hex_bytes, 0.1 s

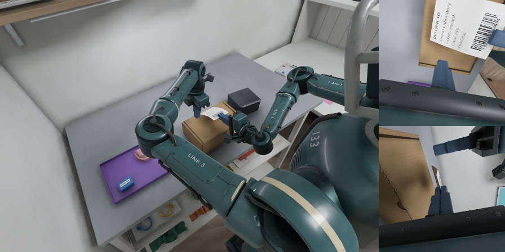R 89 569 559, -53 20 82, -12 -98 17, 0. L -8 572 579, 1 100 -1, 54 -1 -84, 0. Base. Camera 717, -5 74 67, 100 7 0

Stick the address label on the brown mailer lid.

7FE7E9805800800800FFE800800800800800800FFF800800800
